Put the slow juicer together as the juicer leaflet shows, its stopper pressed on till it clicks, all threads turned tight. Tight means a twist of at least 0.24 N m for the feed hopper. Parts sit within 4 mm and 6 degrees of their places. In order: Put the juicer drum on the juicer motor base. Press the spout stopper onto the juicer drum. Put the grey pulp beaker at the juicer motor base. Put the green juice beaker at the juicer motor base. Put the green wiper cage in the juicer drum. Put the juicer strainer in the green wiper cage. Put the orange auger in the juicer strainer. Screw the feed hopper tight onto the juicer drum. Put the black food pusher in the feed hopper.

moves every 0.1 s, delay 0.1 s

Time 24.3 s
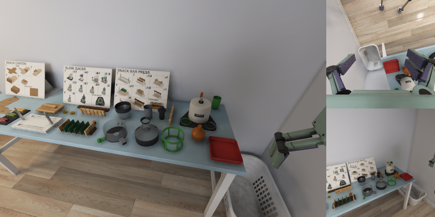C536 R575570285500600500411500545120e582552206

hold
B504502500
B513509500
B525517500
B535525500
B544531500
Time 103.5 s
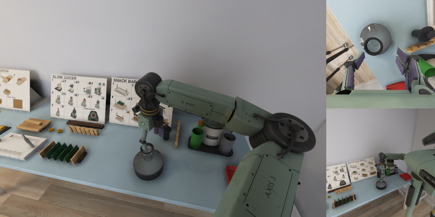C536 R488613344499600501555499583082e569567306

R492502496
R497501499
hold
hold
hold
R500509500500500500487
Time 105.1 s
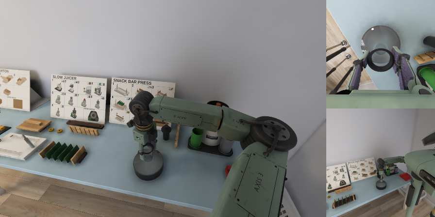C536 R484628342500600500552500586055e568573309

R500502500500500500490
hold
hold
R500490500
R500477500500499500500
R500464500500497500500
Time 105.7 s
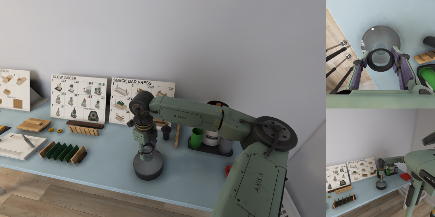C536 R484626342500600500552500586054e568572309

R500458500500494499500
R502458501499489499500
R505460504499484500500e497481496
R509463508500482500500e499477492
R513464511501481499500e499481493
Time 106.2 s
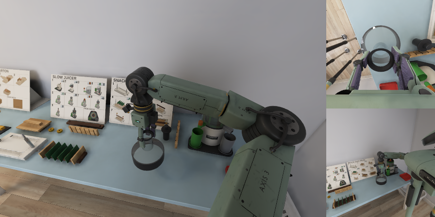C536 R485606343500600499537501593054e566563308

R519469515500482499500
R523474519500482500500
R526480522500482500500e504490491
R528483523500481499500e504487490
R529484523501481499500e503494494
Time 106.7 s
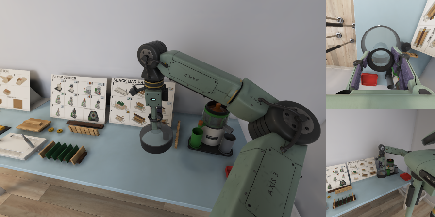C536 R495590351500600500503500600054e567557304

R530485524501481499500e502494495
R529486524500482499500e500489494
R528485524501482499500e499491496
R528485523501482499500
R529485524501481500500
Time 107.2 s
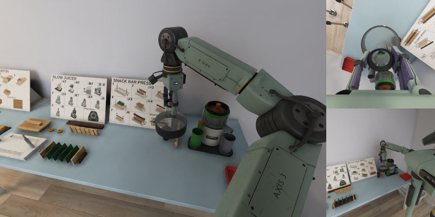C536 R511582364501600500469500595054e567553302

R529486524501481500500
R529486523501481499500
R529485523501482499500
R529485524501482499500
R528486524501482499500
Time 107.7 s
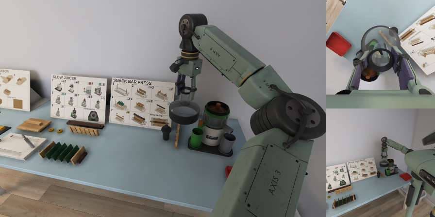C536 R527574377501600501438499579054e565552304

R528486524501481499500e484489506
R526486522501482499500e481487507
R524487520501485499500e480488508
R519490516501490499500e482491508
R512493511501495499500e486494506
